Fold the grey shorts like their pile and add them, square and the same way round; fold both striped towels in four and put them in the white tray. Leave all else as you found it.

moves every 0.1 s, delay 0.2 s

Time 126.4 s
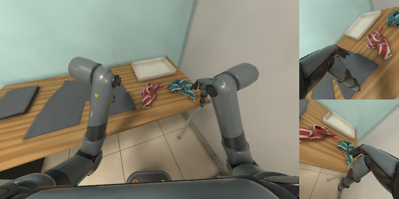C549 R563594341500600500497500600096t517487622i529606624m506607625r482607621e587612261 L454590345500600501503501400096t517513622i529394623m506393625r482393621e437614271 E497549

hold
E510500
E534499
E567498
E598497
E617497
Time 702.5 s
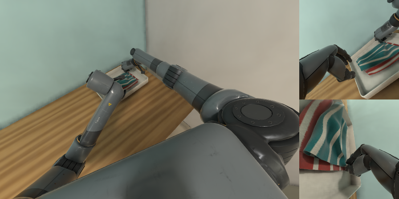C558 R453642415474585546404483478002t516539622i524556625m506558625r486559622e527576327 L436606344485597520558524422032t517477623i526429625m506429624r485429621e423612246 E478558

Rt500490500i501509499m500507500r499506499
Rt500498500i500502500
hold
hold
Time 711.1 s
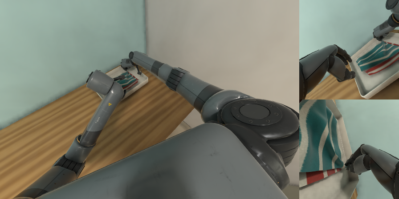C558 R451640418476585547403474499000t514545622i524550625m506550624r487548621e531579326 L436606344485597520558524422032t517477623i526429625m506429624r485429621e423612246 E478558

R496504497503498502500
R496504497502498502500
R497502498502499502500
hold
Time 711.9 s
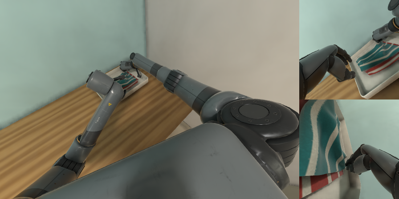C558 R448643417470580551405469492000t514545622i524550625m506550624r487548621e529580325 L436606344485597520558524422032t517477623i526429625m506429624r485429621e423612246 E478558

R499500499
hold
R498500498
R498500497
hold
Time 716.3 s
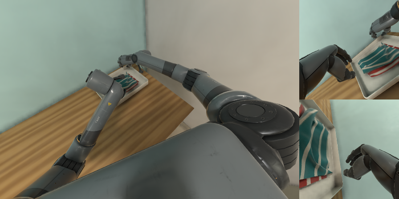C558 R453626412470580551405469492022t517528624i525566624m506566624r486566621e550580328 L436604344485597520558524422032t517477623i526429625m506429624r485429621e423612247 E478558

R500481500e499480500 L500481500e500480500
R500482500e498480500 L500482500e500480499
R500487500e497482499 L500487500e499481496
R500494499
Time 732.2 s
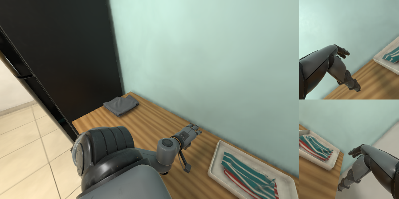C536 R635624223526593526567463565096t517487622i529605624m506607625r482607621e545604131 L556619328544582536436557448096t517513622i529394623m506393625r482393621e430602311 E562536

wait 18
E497500
E481503
E454509
E420515
E390521
E368525
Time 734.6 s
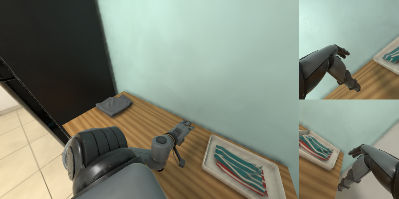C538 R634623246522593530555463575096t517487622i529605624m506607625r482607621e560604140 L539618336538582542445557439096t517513622i529394623m506393625r482393621e418602298 E553538

E360527
E364527
E380524
E408518
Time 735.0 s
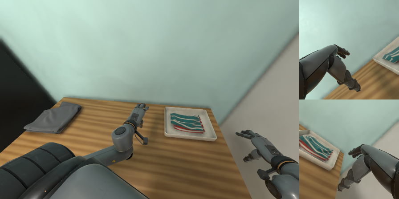C544 R602621319502593537504463593096t517487622i529605624m506607625r482607621e600602191 L474616342508582556488557419096t517513622i529394623m506393625r482393621e393600243 E519544

E444511
hold
hold
hold
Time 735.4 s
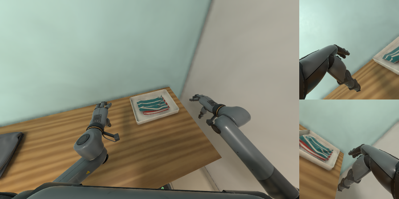C548 R569620348490593536475463589096t517487622i529605624m506607625r482607621e607600225 L440615329490582556515557419096t517513622i529394623m506393625r482393621e395598210 E501548

hold
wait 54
Lt514492503i501495498m500498500
Lt543467500i501487494m500489497r499494498
Lt559436484i503472482m500469489r498483493
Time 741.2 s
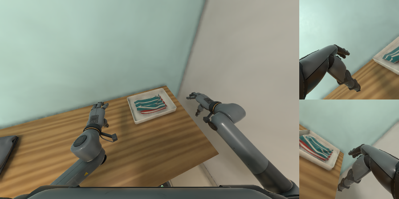C548 R568620349490593535474463589096t517487622i529605624m506607625r482607621e607600226 L439615329489582556516557419096t517513622i529394623m506393625r482393621e395598209 E500548

Lt546414463i503472479m500465485r497470482
Lt503412452i503477479m500468481
Lm500485488
Lm500491492r499491492
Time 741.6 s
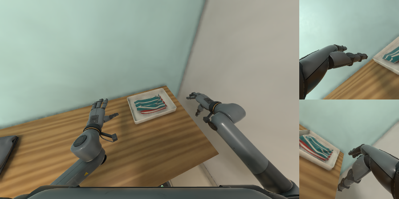C548 R568620349490593535474463589096t517487622i529605624m506607625r482607621e607600226 L439615329489582556516557419050t582427591i532365605m506357611r479367607e395598209 E500548

Lm500496496
Lt495497499m500497497r499495495
Lt496498500r500497497
Lt497498500
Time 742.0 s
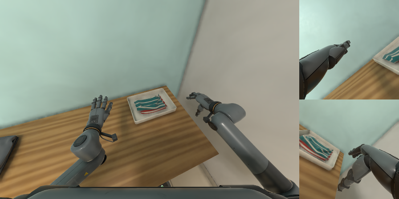C548 R568620349490593535474463589096t517487622i529605624m506607625r482607621e607600226 L439615329489582556516557419028t561399574i533360600m506348602r478358600e395598209 E500548

hold
hold
Lt500500499
Lt501500500
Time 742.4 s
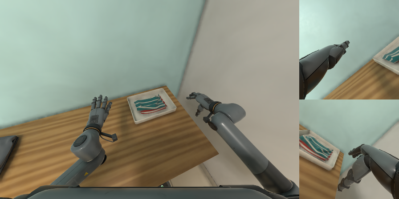C548 R568620349490593535474463589096t517487622i529605624m506607625r482607621e607600226 L439615329489582556516557419027t558397574i533360600m506347601r478356597e395598209 E500548

Lt500500499
Lt500500501
Lt499500500
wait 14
L505499503499500500500e499503509
L512500507497500499500e501510519
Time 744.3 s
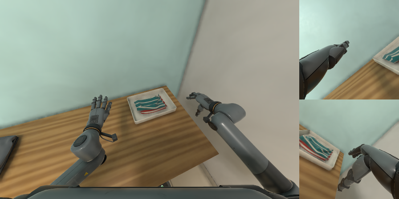C548 R568620349490593535474463589096t517487622i529605624m506607625r482607621e607600226 L439615329489582556516557419027t557397574i533360600m506347601r478356597e395598209 E500548

L521501512494499498500e508520531
L529502516491499498500e515528543
L535504520489499498500e523530551
L538507521488499497500e530527553
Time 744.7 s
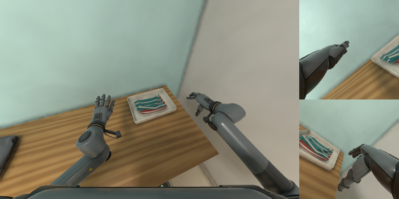C548 R568619349490593536474463589096t517487622i529605624m506607625r482607621e608600226 L446616332490586550517551416027t557397574i533360600m506347601r478356597e399607223 E500548

L538510521487499497500e533522551
L536512520487499497500e534516546
R500500500 L533513519487499496500e533511540
L530515518487499497500
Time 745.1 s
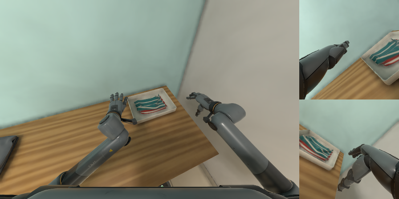C548 R568620349490593535474463589096t517487622i529605624m506607625r482607621e607600226 L460619340493593535520536409027t557397574i533360600m506347601r478356597e409615240 E500548

L528518518487499497500
L526519517488499496500
L524521516488499496500
L521523515487499497500
